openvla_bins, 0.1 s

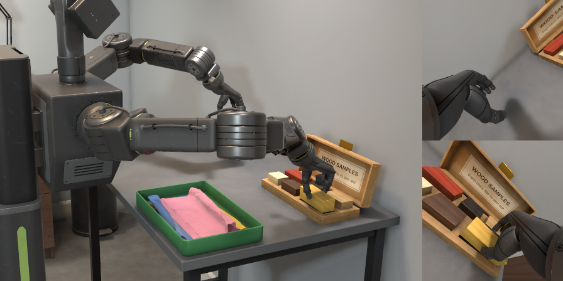R 265 132 1511, 5 95 30, 89 -18 41, 19, tips 15 17 104, 13 60 105, 5 37 53, -9 36 47, -18 35 42. L 58 -66 1820, -2 96 29, -90 11 -42, 47, tips 13 -10 104, 18 -69 105, 3 -69 105, -11 -69 102, -24 -71 92. Base. Camera 1412, 2 -96 -29

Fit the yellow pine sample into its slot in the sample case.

128 129 129 128 128 128 12 128 128 128 128 128 128 128 128 128 128 128 128 128 128 128 128 128 128 128 128 128 149 128 128 128 128 128 128 128 128 128 128 128 128 128 128 128 128 128 128
